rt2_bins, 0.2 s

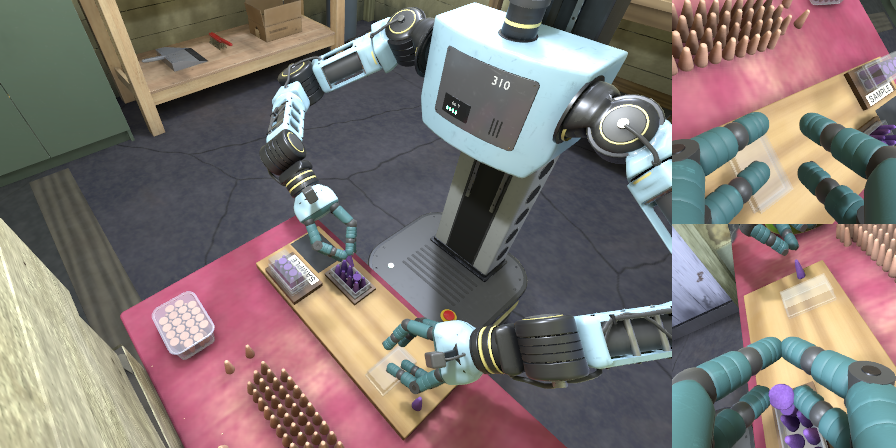R 465 14 151, 1 85 -53, 92 -21 -32, 0, tips 19 -8 130, 19 5 130, -19 13 131, -19 -16 131. L 520 216 132, 37 -63 -68, -46 -76 45, 18, tips 19 17 131, 19 -17 131, -19 -17 131, -19 17 131. Base. Camera 760 349 710, -43 -52 -73, -78 63 0

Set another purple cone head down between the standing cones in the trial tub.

0 124 129 122 107 115 142 255 128 128 128 128 128 128 128 128 128 128 128 128 129 139 122 155 121 120 214 128 128 128 128 128 128 128 128 128 128 128 128 128 128 128
